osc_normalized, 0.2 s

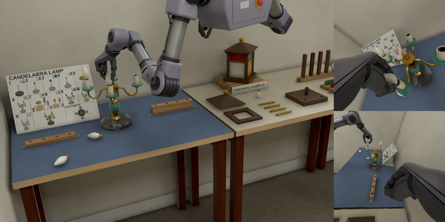R 394 -256 376, -21 25 -94, 66 75 5, 0, tips 15 41 124, 21 52 125, 5 49 125, -12 41 60, -27 39 55. L 426 347 294, 0 1 -100, -99 -13 0, 26, tips 15 -26 124, 22 -67 125, 5 -67 125, -11 -40 61, -27 -38 55. Base. Camera -1017 1212 831, 71 -58 -40, -65 -76 -5

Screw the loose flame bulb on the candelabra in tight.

[0.000, 0.000, 0.000, 0.000, 0.000, 0.000, 1.00, 0.000, 0.000, 0.000, 0.000, 0.000, 0.000, 0.000, 0.000, 0.000, 0.000, 0.000, 0.000, 0.000, 0.000, 0.000, -0.008, -0.009, -0.002, -0.002, 0.002, -0.624, 0.78, -0.004, -0.015, 0.000, 0.000, 0.000, 0.000, 0.000, 0.000, 0.000, 0.000, 0.000, -0.011, 0.000, -0.006, -0.007, 0.000, 0.000, 0.000]
